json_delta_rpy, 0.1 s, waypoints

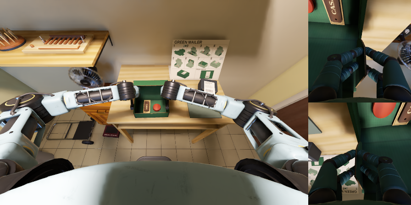R 515 -82 1016, 59 -7 -81, 11 99 -1, 0, tips 18 -12 130, 19 1 128, -19 7 130, -19 -7 126. L 513 128 1015, 59 6 -80, -10 100 0, 0, tips 19 13 130, 19 0 128, -19 -9 129, -19 6 127. Base. Head 0 58. Camera 123 0 1524, 53 0 -85, 0 -100 0

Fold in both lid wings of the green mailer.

{"right": {"position": {"x": -6.6, "y": 8.3, "z": -3.1}, "rotation": {"roll": 1.9, "pitch": -4.4, "yaw": -15.2}, "thumb": {"thumb_x": 0.2, "thumb_y": 18.0, "thumb_z": -8.5}, "index": {"index_x": 0.0, "index_y": -19.0, "index_z": -12.8}, "middle": {"middle_x": 0.0, "middle_y": -24.9, "middle_z": -15.3}, "ring": {"ring_x": 0.0, "ring_y": 12.7, "ring_z": -7.2}}, "left": {"position": {"x": -6.4, "y": -9.0, "z": -2.9}, "rotation": {"roll": -1.9, "pitch": -4.0, "yaw": 15.3}, "thumb": {"thumb_x": 0.3, "thumb_y": -16.2, "thumb_z": -7.4}, "index": {"index_x": 0.0, "index_y": 17.9, "index_z": -11.9}, "middle": {"middle_x": 0.0, "middle_y": 22.4, "middle_z": -12.8}, "ring": {"ring_x": 0.0, "ring_y": -13.8, "ring_z": -7.7}}, "base": {"forward": -0.7, "left": 0.0, "turn_left": 0.0}, "head": {"pan": 0.0, "tilt": -0.2}}
